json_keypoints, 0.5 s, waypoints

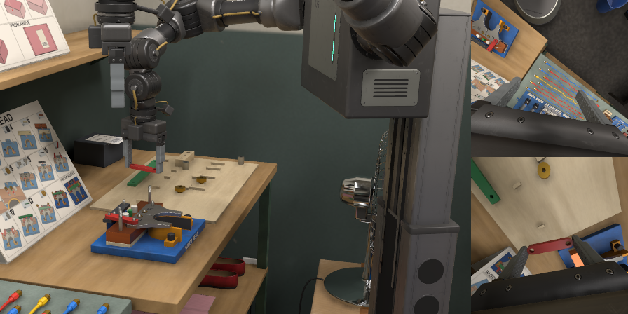R 504 -295 120, 0 0 -100, -79 61 0, 86. L 572 272 421, 0 0 -100, 0 100 0, 110. Base. Camera 580 1498 665, -17 -95 -28, -99 16 3
{"right": {"points": [504.6, -294.1, 239.8, 546.3, -327.0, 119.8, 462.3, -262.1, 119.8]}, "left": {"points": [572.1, 272.2, 541.3, 571.9, 337.2, 421.3, 571.9, 207.2, 421.2]}, "base": [0.0, 0.0, 0.000]}

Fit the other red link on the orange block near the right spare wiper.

{"right": {"points": [522.9, -163.5, 237.5, 568.6, -175.7, 117.2, 475.3, -151.3, 117.9]}, "left": {"points": [571.7, 272.0, 541.5, 571.6, 337.0, 421.5, 571.5, 207.0, 421.6]}}
